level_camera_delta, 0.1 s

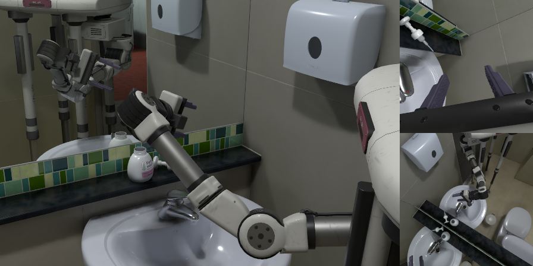R -27 392 1134, 45 37 81, 34 -91 23, 67. Camera 1550, 1 35 94, 100 -2 0

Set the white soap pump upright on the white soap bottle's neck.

R493537544470484511500
